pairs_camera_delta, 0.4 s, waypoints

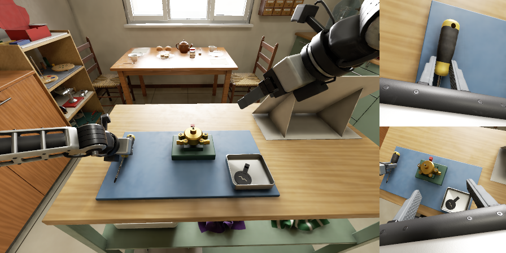R 159 -67 353, -31 26 91, 86 -33 39, 90. L -241 93 579, 0 30 95, 100 -1 1, 27. Base. Head -6 40. Camera 476, 0 -76 -65

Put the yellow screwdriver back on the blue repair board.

R: position x=+0 y=+0 z=+0 | L: position x=+0 y=-1 z=-1 grip=-27 | base forward=+0 left=+0 turn_left=+0.0 | head pan=-0.1 tilt=+0.0
